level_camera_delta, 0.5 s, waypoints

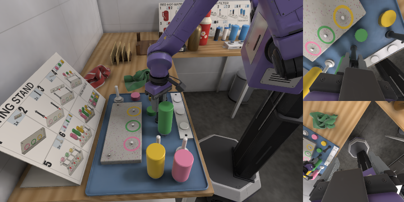R 198 150 838, 0 100 0, 67 0 74, 94. L 22 432 466, 0 100 0, 73 0 68, 26. Camera 529, -1 66 76, 100 1 0

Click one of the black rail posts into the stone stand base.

R500500500501500500500 L454420453500500500474
